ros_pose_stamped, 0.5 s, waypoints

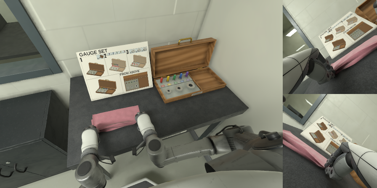R 467 -116 21, 58 0 -82, 82 -1 58, 0, tips 17 38 133, 25 52 135, 7 53 135, -11 54 132. L 466 114 20, 57 -1 -82, -82 0 -57, 0, tips 17 -42 134, 24 -50 134, 6 -54 136, -11 -54 132. Base. Head -18 50. Camera 125 -24 671, 61 -20 -77, -31 -95 0
right_pose: {position: {x: 0.4669, y: -0.1162, z: 0.0212}, orientation: {x: 0.676, y: 0.671, z: 0.214, w: 0.215}}
right_gripper: {position: 0.0000}
right_thumb: {thumb_x: 0.0167, thumb_y: 0.0384, thumb_z: 0.1328}
right_index: {index_x: 0.0246, index_y: 0.0521, index_z: 0.1350}
right_middle: {middle_x: 0.0069, middle_y: 0.0534, middle_z: 0.1354}
right_ring: {ring_x: -0.0113, ring_y: 0.0543, ring_z: 0.1318}
left_pose: {position: {x: 0.4665, y: 0.1136, z: 0.0201}, orientation: {x: -0.674, y: 0.675, z: -0.214, w: 0.210}}
left_gripper: {position: 0.0000}
left_thumb: {thumb_x: 0.0172, thumb_y: -0.0420, thumb_z: 0.1340}
left_index: {index_x: 0.0240, index_y: -0.0501, index_z: 0.1342}
left_middle: {middle_x: 0.0063, middle_y: -0.0540, middle_z: 0.1359}
left_ring: {ring_x: -0.0114, ring_y: -0.0541, ring_z: 0.1316}
base: {forward: 0.0000, left: 0.0000, turn_left: 0.000}
head: {pan: -0.313, tilt: 0.874}

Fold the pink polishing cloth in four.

right_pose: {position: {x: 0.4630, y: -0.1168, z: 0.0228}, orientation: {x: 0.677, y: 0.672, z: 0.212, w: 0.214}}
right_gripper: {position: 0.0346}
right_thumb: {thumb_x: 0.0142, thumb_y: 0.0225, thumb_z: 0.1347}
right_index: {index_x: 0.0245, index_y: 0.0737, index_z: 0.1358}
right_middle: {middle_x: 0.0064, middle_y: 0.0743, middle_z: 0.1352}
right_ring: {ring_x: -0.0113, ring_y: 0.0740, ring_z: 0.1312}
left_pose: {position: {x: 0.4633, y: 0.1140, z: 0.0225}, orientation: {x: -0.675, y: 0.676, z: -0.212, w: 0.208}}
left_gripper: {position: 0.0338}
left_thumb: {thumb_x: 0.0143, thumb_y: -0.0228, thumb_z: 0.1340}
left_index: {index_x: 0.0248, index_y: -0.0737, index_z: 0.1349}
left_middle: {middle_x: 0.0063, middle_y: -0.0731, middle_z: 0.1353}
left_ring: {ring_x: -0.0115, ring_y: -0.0741, ring_z: 0.1312}
base: {forward: -0.0002, left: 0.0001, turn_left: 0.000}
